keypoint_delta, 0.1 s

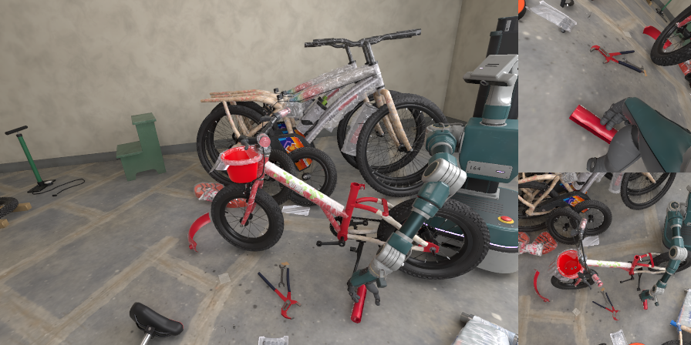R 313 867 741, 16 98 -10, -87 18 46, 55, tips 15 1 124, 21 73 125, 4 70 125, -12 94 121, -28 94 108. Camera 918, -4 40 92, 100 9 0

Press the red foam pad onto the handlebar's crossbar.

R508502496506498498498501502t500499500i500500500m499502502r500499500l500500500
